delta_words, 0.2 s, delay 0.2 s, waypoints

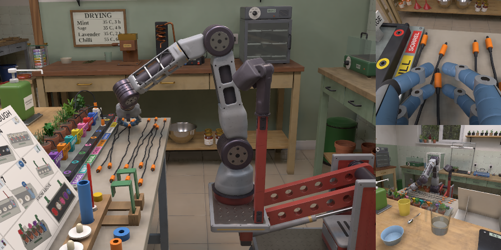R -258 457 1539, -11 64 76, 99 1 13, 10, tips 18 -13 147, 18 13 146, -18 13 147, -18 -14 147. Base. Camera 1295, -1 30 95, 100 2 0

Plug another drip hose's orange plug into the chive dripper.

R down 12 away 3 tipaway 0 open 1t500500500i500500500m500500500r500500499 B500500500
